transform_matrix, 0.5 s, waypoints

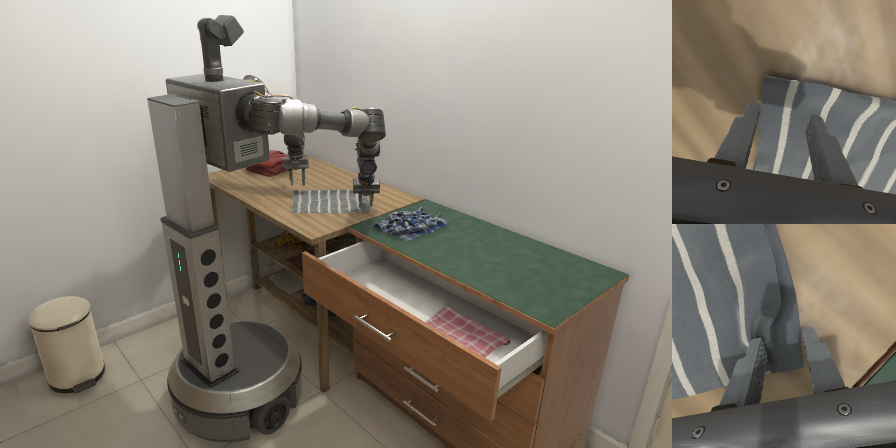R 615 -187 810, 22 22 -95, 71 -70 0, 34. L 529 161 841, 2 -2 -100, 71 -70 3, 43. Base. Camera -935 -1616 1670, 63 66 -41, 72 -70 -2
right matrix: 0.668 0.712 0.216 0.615 0.678 -0.702 0.217 -0.187 0.307 0.002 -0.952 0.810; gripper: 0.034
left matrix: 0.703 0.711 0.021 0.529 0.711 -0.702 -0.020 0.161 0.000 0.029 -1.000 0.841; gripper: 0.043
base: 0.000 0.000 0.000

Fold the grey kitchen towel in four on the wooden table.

right matrix: 0.668 0.712 0.218 0.615 0.678 -0.702 0.218 -0.187 0.308 0.002 -0.951 0.808
left matrix: 0.702 0.711 0.026 0.535 0.712 -0.702 -0.019 0.168 0.004 0.032 -0.999 0.833
